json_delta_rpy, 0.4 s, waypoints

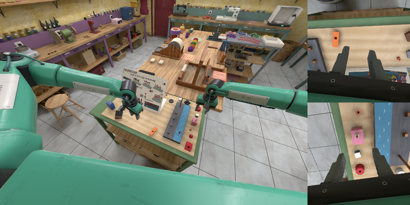R 582 -252 188, 0 1 -100, 24 97 1, 52. L 453 169 234, 1 0 -100, 50 87 0, 36. Base. Camera 133 10 757, 64 9 -76, 14 -99 0

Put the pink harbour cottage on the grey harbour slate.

{"right": {"position": {"x": 1.8, "y": -3.5, "z": -145.1}, "rotation": {"roll": 0.5, "pitch": 0.2, "yaw": -2.2}}, "left": {"position": {"x": -0.3, "y": -0.8, "z": -0.5}}}
